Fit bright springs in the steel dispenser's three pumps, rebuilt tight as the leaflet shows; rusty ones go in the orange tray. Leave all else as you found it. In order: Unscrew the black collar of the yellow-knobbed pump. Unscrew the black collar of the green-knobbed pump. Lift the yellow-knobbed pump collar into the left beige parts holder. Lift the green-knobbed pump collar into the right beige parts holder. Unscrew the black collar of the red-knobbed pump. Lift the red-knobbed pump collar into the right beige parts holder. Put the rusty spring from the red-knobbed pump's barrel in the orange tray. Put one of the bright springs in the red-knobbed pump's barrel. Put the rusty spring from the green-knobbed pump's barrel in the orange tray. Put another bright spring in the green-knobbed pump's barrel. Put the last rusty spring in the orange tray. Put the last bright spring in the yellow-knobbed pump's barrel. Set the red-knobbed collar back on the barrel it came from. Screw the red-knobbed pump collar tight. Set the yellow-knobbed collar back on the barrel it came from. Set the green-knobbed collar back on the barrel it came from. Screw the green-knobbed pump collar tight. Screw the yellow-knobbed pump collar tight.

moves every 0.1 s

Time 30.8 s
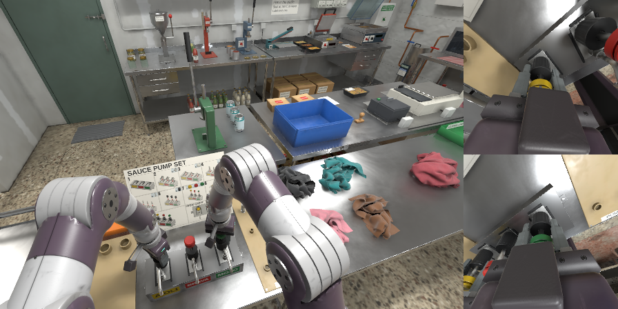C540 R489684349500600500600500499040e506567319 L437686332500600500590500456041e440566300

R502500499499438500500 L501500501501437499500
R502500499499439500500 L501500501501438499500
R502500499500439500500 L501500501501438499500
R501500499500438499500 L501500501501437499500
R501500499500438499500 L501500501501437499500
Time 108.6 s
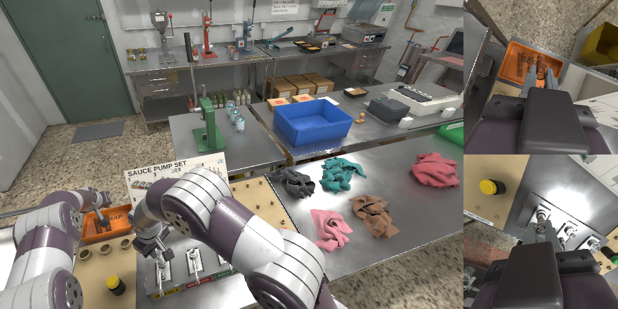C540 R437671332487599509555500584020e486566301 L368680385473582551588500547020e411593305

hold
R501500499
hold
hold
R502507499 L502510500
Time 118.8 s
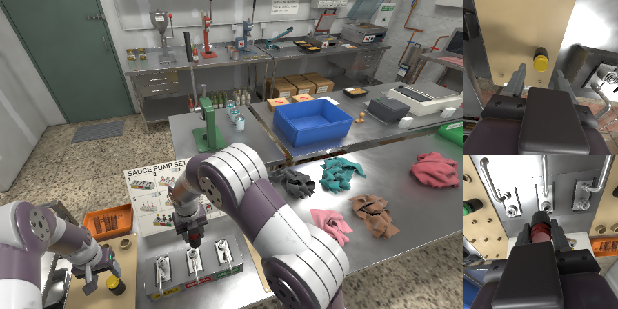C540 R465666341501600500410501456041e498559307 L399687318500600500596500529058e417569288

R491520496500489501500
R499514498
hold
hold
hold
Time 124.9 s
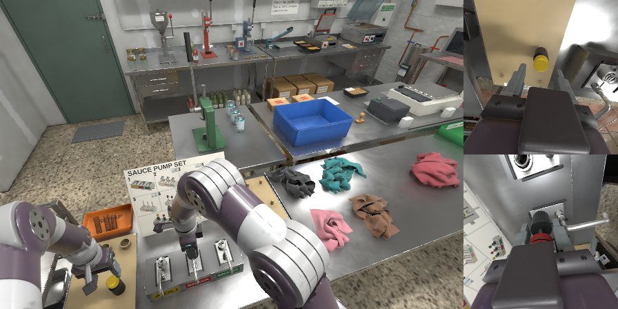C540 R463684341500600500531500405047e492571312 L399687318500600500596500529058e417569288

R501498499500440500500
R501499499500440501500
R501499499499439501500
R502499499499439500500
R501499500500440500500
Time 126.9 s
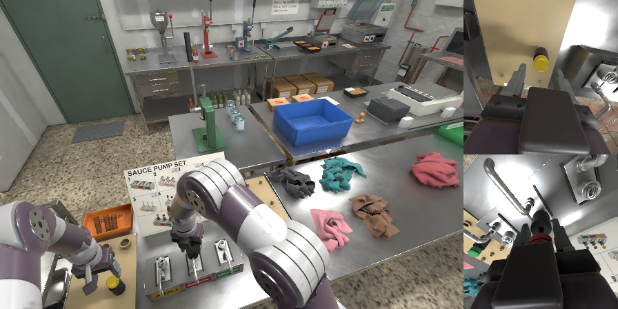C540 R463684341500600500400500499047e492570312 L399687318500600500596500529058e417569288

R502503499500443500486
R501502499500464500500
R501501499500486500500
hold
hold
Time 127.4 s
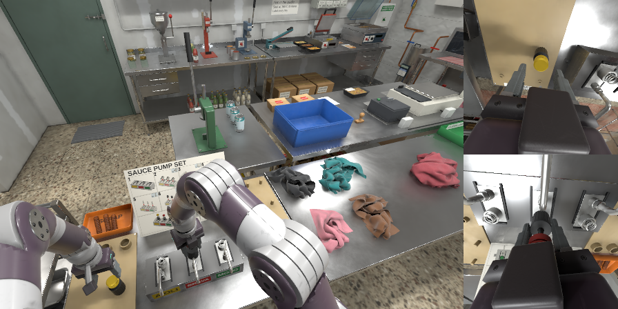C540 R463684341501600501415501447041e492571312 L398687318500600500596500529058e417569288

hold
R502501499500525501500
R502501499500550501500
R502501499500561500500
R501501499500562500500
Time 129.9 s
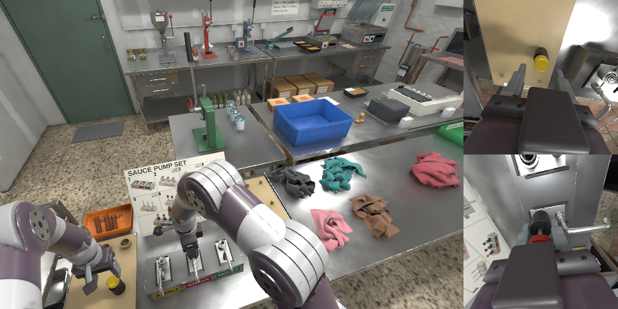C540 R463685341500600500519500402041e492572313 L399687319500600500596500529058e417569288

R503501499500560500500
R503501499500556500510
R502501499500537499506
R501499499500510500500
R501497499500478500500
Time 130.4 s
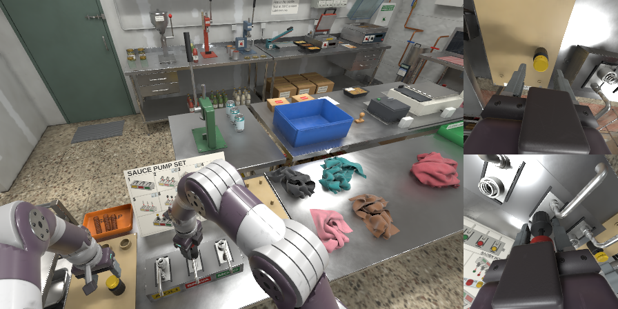C540 R463685341500600500461500408047e492572312 L399687318500600500596500529058e417569287

R501496499500453500500
R501495499500441500500
R501495499499439500500
R501496500499440500500
R501498500500440501500
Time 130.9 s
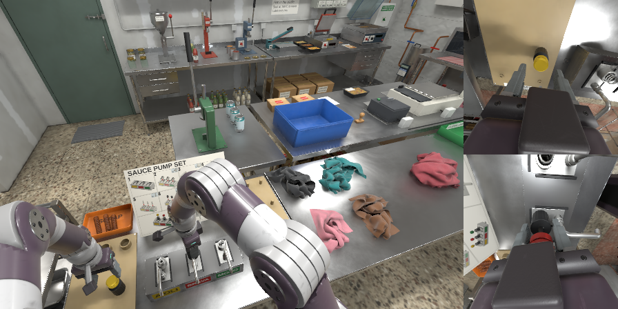C540 R463683341500600500560500420047e492571312 L399687318500600500596500529058e417569288

R501499500500440501500
R501500499500439500500
R501500499499439500500
R501499499499440500500
R501499500500440500500
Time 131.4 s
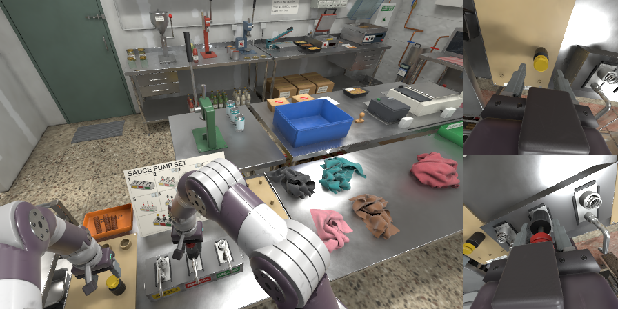C540 R463683341500600500598500518047e492571312 L399687318500600500596500529058e417569288

R501499499500440500500
R502499499500440500500
R502499499500440500500
R501500499499439500500
R501500499499439500500
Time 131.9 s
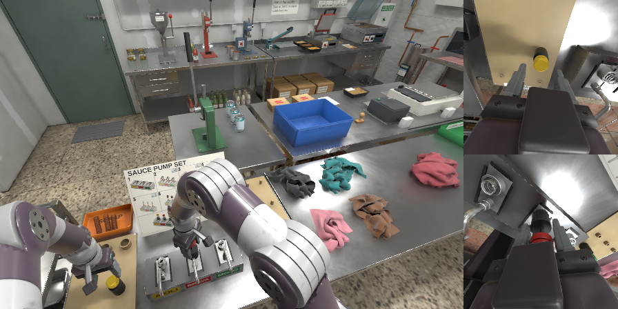C540 R463684341500600500529500596047e492570312 L398687318500600500596500529058e417569288

R501499500500440501500
R501499500500440501500
R501499499500440500500
R501499499500439500500
R501499499500439500500
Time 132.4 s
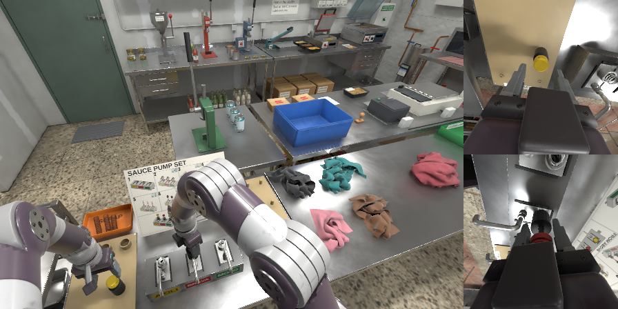C540 R463683341500600500428500569047e492570312 L399687318500600500596500529058e417569288

R501499500500440500500
R501501500500440501500
R501503499500440501500
R502504499500440500500
R501503499500443500486
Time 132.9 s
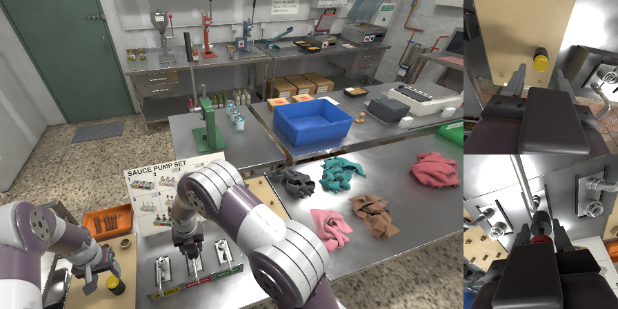C540 R463685341500600500405500468047e492571312 L399687318500600500596500529058e417569288

R501501499500464500500
R502500499500486500500
hold
hold
R502500499499501500490
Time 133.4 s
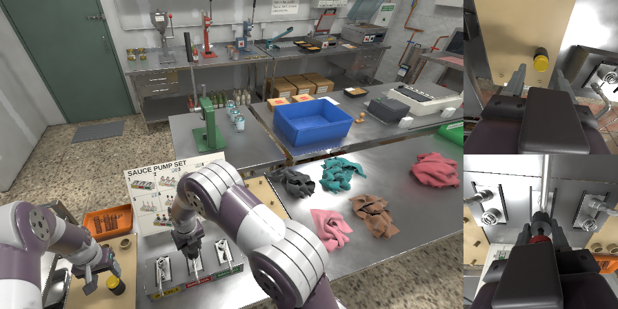C540 R463685341500600501415500447040e492572312 L399687318500600500596500529058e417569288

hold
hold
R502500499500525500500
R502500499500549500500
R502500499500560500500
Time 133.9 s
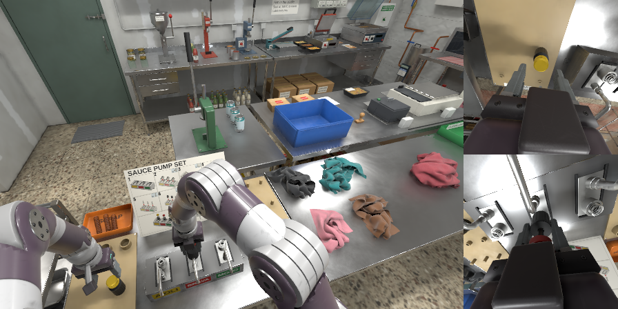C540 R463685341500600500400500490040e492572312 L399687318500600500596500529058e417569288

R501500499501560500500
R501500499501560500500
R501500499501560500500
R501500499501561500500
R501500500501561500500
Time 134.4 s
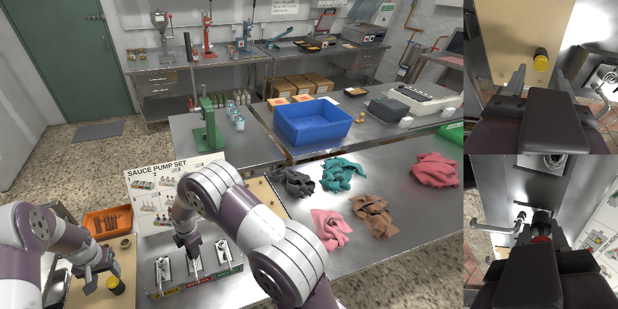C540 R463685341500600500446500584040e492572312 L399687318500600500596500529058e417569288

R501500500501560500500
R501500500501560500500
R501500500501560500500
R502500500501561500500
R502500500501561500500
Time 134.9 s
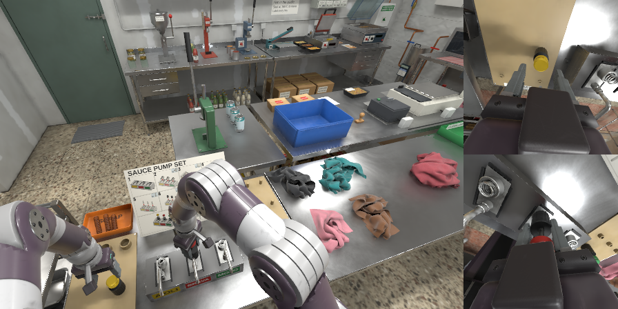C540 R463685341500600500551501586040e492572313 L399687318500600500596500529058e417569288

R502500500501560499500
R502500500501560499500
R502500500501560499500
R502500500501560499500
R502500500500561499500
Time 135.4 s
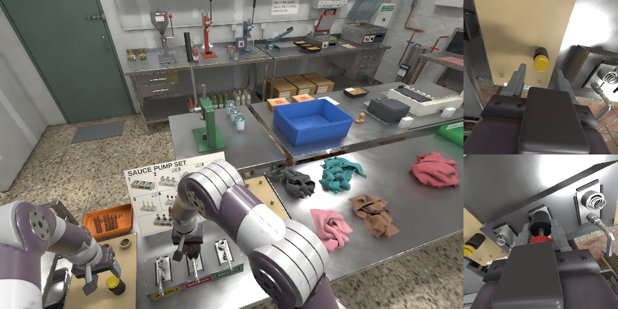C540 R463685341499600500600501494040e492572313 L399687319500600500596500529058e417569288

R502500500500561499500
R502500500500560499500
R502500499501560499500
R502500499501561499500
R502500499500561499500
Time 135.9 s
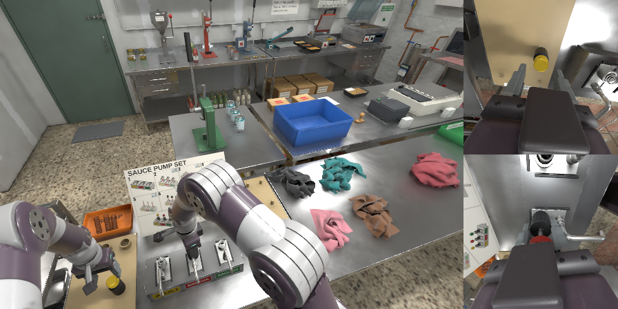C540 R463686341500600501540501408040e492572312 L399687318500600500596500529058e417569288

R502500499500560500500
R502500499500560500500
R502500499500556500510
R502500499499536500507
R501500500500514500500
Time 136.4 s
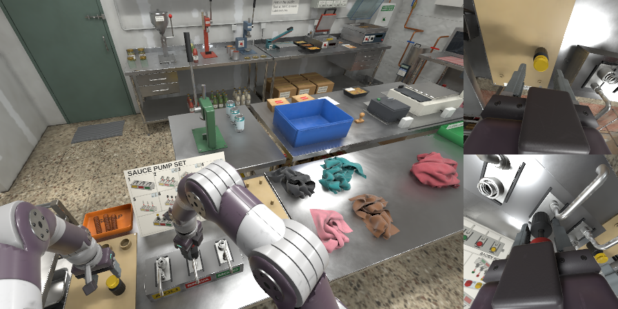C540 R463686341500600500456500410047e492572313 L399687318500600500596500529058e417569288

R501499500500503500500
R501498499500496500500
R501497499500475500500
R501496499500453500500
R501495499500442500500
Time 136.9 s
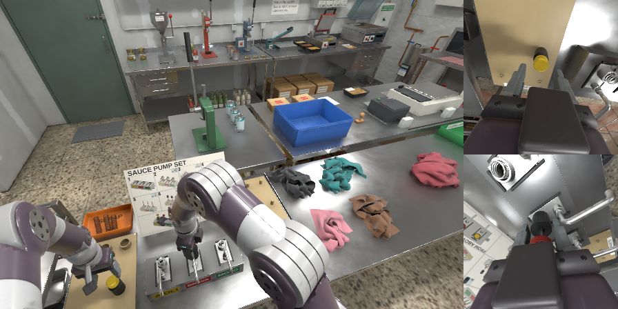C540 R463685341500600501499501400047e492572312 L399687318500600500596500529058e417569288

R501495499499440500500
R501497500499439500500
R501499500499439501500
R501499499500440501500
R501499499500440500500
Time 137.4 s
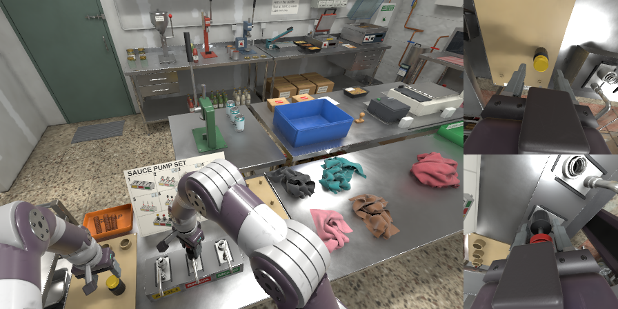C540 R463684341500600501588501453047e492571312 L399687318500600500596500529058e417569287

R501499499500439500500
R501500499499439500500
R502500499499440500500
R501499500500440500500
R501499500500440500500
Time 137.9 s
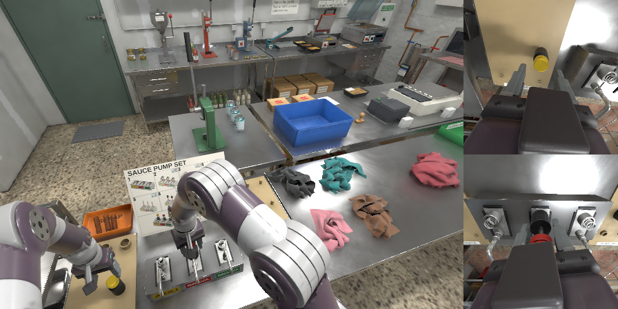C540 R463684341500600500582500558047e492571312 L399687318500600500596500529058e417569288

R501499499500439500500
R501499499499439500500
R501499499499440500500
R501499500500440501500
R501499500500440501500
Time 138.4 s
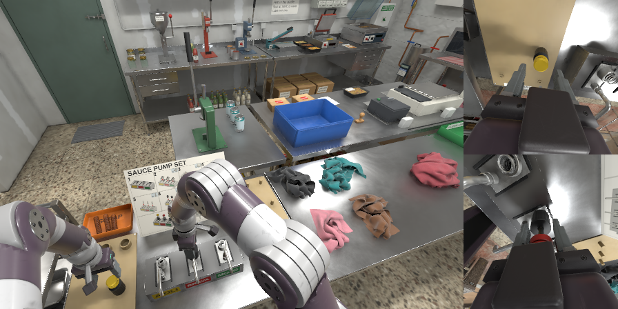C540 R463684341500600500485500599047e492571312 L399687318500600500596500529058e417569288

R502499499500440500500
R501500499500439500500
R501499499500439500500
R501499499500440501500
R501501499500440501500
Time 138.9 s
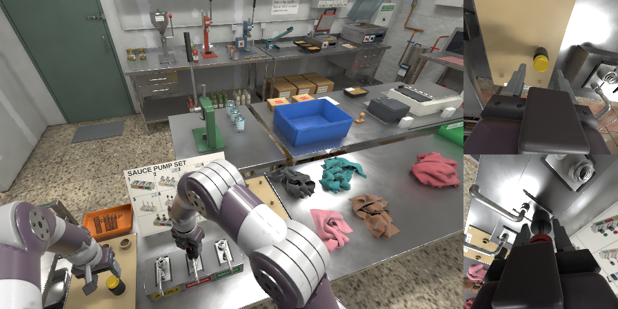C540 R463684341500600500405500532047e492571312 L399687318500600500596500529058e417569288

R502503500500440500500
R501503500500440500500
R501503499499443500486
R501502499500464500500
R502500499500486500500
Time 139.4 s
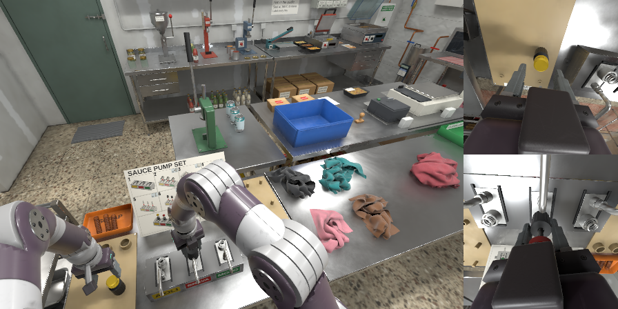C540 R463686341501600501415501448040e491572313 L399687318500600500596500529058e417569288

hold
hold
R502500499500501501490
hold
hold
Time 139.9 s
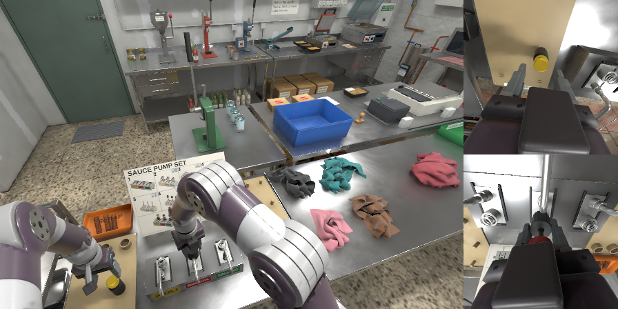C540 R463686341500600500415500448040e492572313 L399687318500600500596500529058e417569288

hold
R501501499500525500500
R501501499500550500500
R502501499500561500500
R502501499500562500500
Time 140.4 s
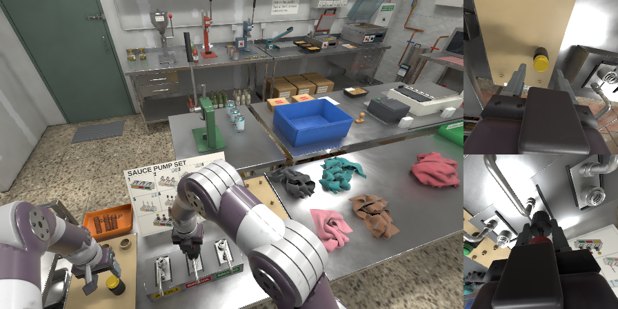C540 R463686341500600500401500512040e492572313 L399687318500600500596500529058e417569288

R502501499501563500500
R501501499501563500500
R501501499500563500500
R501501499500562500500
R501501499500562500500
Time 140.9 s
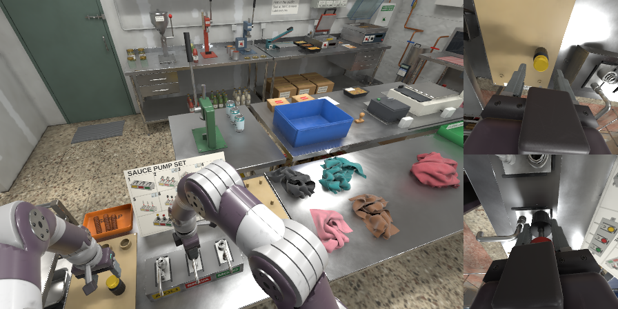C540 R463686341500600500467500595040e491572313 L398687318500600500596500529058e417569288

R501501500500560500500
R502500500501549500500
R502500500501536500500
R501500500500529500500
R501500500501528500500
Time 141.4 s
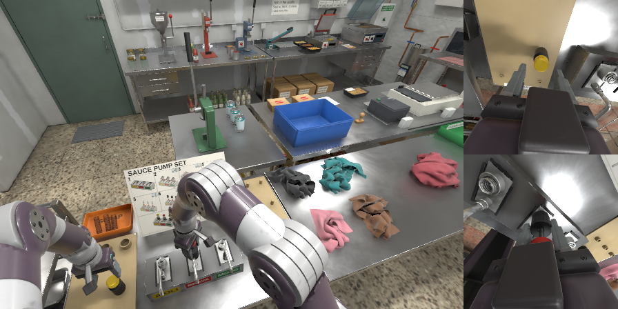C540 R463686341500600500540500592040e492572313 L399687318500600500596500529058e417569288

R502500500501527500500
R502500500500527500500
R501500500500528500500
R501500500500527500500
R501500500500521500500
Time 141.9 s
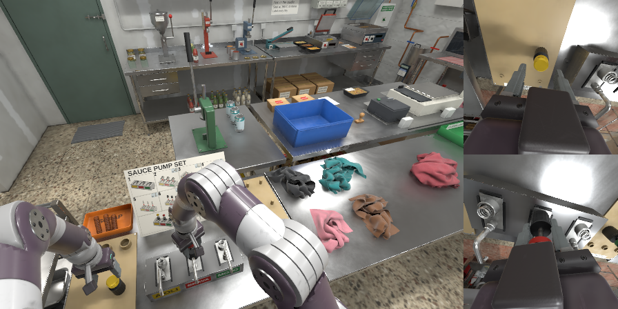C540 R463686341500600500575500566041e492572313 L399687319500600500596500529058e417569288

R501499500500495500500
hold
hold
hold
hold
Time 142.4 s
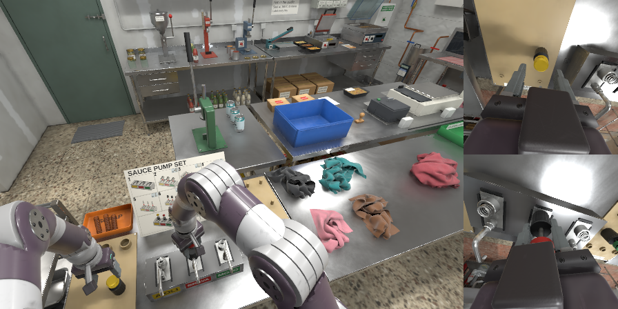C540 R463686341500600500570500571041e492572313 L399687318500600500596500529058e417569288

R502500500501508500500
R503501501501516500500
R502502501501513500500
R502502501501507500510
R502501501500504500505
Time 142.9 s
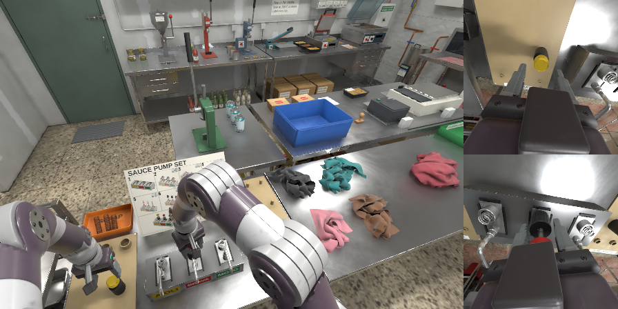C540 R463687341500600500580500560051e492573313 L399687319500600500596500529058e417569288

R502498500500502500500
R501485499
R501470499501500500506
R501454499
R503447500500500500507
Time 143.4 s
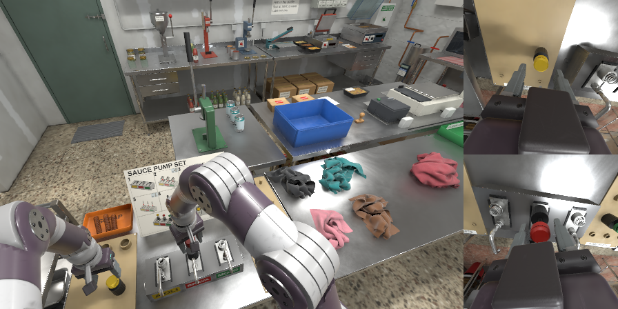C540 R464673341500600501581500559057e495565309 L399687318500600500596500529058e417569288

R515453504500502500500
R531465508499504500500
R545481511499506500500
R554494513500507499500
R557501513500508499500
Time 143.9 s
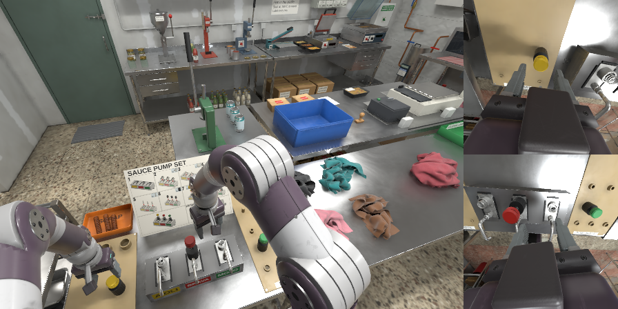C540 R483661346499600501586500551057e508554306 L398687318500600500596500529058e417569288

R557502514500508499500
R558502514500508499500
R558502513500508499500
R557502513500508499500
R557503514500507499500
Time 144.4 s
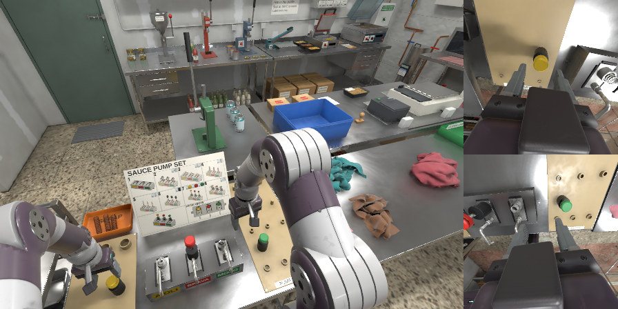C540 R512663353499600500592501538057e523552310 L398687318500600500596500529058e417569288

R556509513500507499500
R551517512500507499500
R535533508501505499500
R519545504
R508544500501501499500
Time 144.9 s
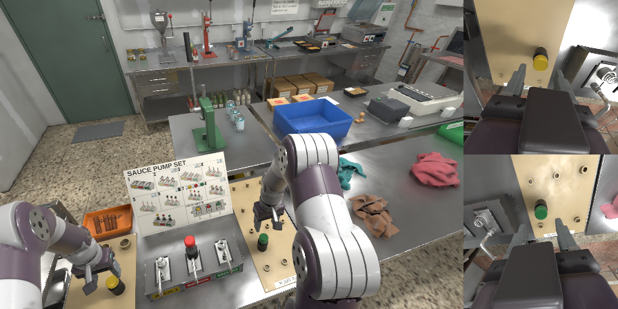C540 R530678358499600500595501530057e532560320 L398687318500600500596500529058e417569287

R503533499
R501518499
R500506498
hold
R500499499
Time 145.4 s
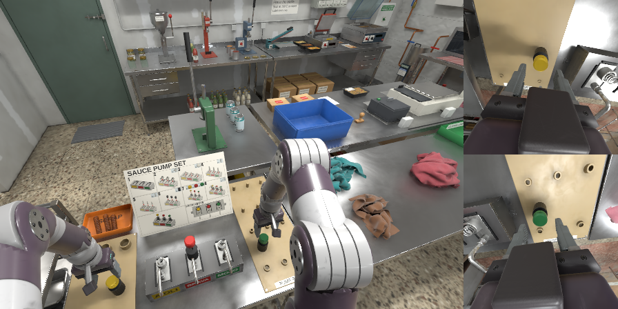C540 R531685358500600501595500530057e533567325 L398687318500600500596500529058e417569288

hold
hold
R500511498 L500510499
R500524497 L500523499
R500535498 L500535499
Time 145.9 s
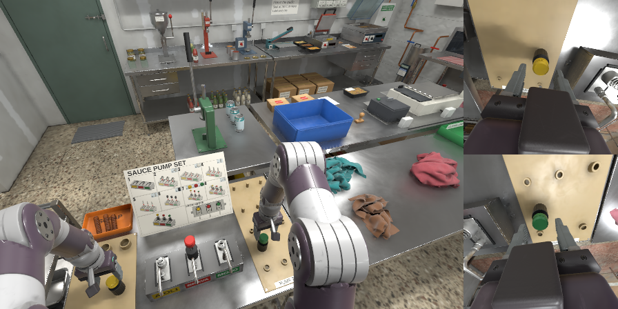C540 R530692358500600500595500530057e532570328 L398693319500600500596500529058e415573290

R500539499500500500500 L500539500
R500534499 L500534499
R500524498 L500524499
R501511499 L501511499
L501503498
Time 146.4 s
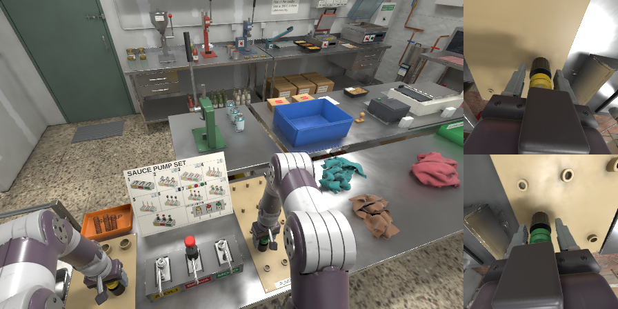C540 R531705357500600500595500530057e532583333 L398706318500600500596500529058e412584294

hold
R500499499
R500500499500500500479 L500499500500500500479
hold
R500499499
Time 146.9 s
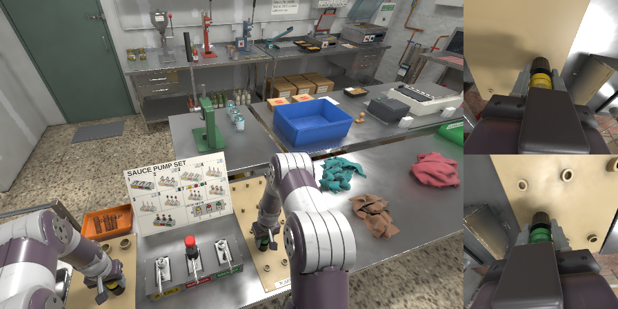C540 R531705358500600500595500530041e532583333 L398707318500600500596500529042e412585294

L500499499500500500493
R500499499500500500495
L500499499500500500504
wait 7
R500499498
hold
R500499499
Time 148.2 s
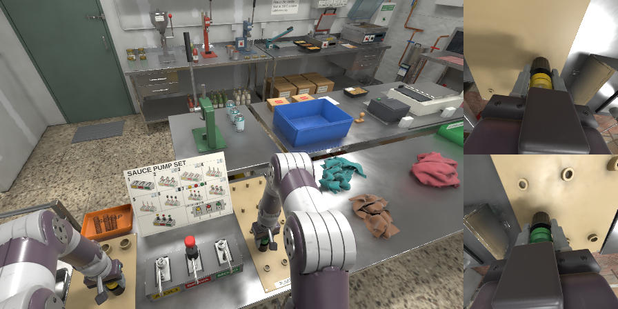C540 R530705357500600500595500530041e532583333 L398706318500600500596500529041e412585294

hold
R500497499 L501497499
R500486499 L501486499
R500472499 L501472499
R501458499 L500458498
R501449499 L500449498
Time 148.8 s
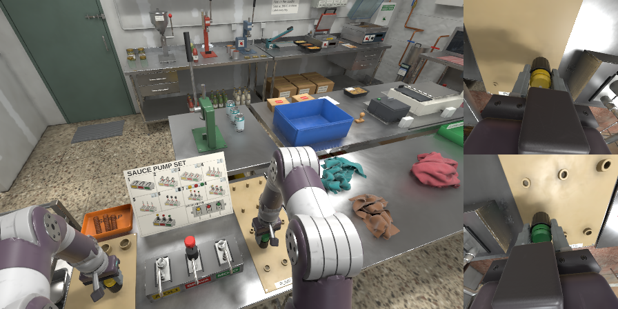C540 R530695357500600501595500530041e532574329 L398696318500600500596500529041e415576291

R499444500500498500500 L502445499500497500500
R496445499499492500500 L505445501500493500500
R490451498499477500500 L511450503499479499500
R483458496499462500500 L519457506499464499500
R478471495499452500500 L525471508500453499500
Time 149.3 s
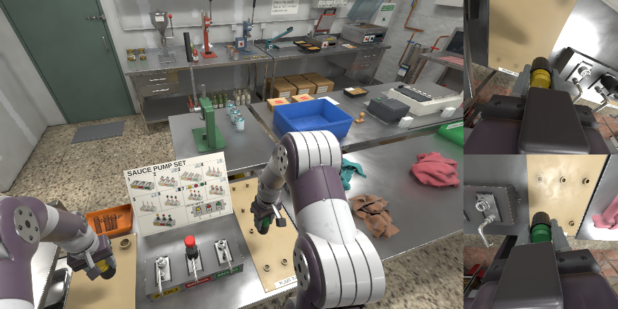C540 R526668357500600501582499557041e531556316 L403670320499600500583501555041e423558281

R476484494499447500500 L527484509500448499500
R476494495500446500500 L528493510500446498500
R475497495500446501500 L528497510501446499500
R475499494500446501500 L528499509501446499500
R476499493500445501500 L529499509501445499500
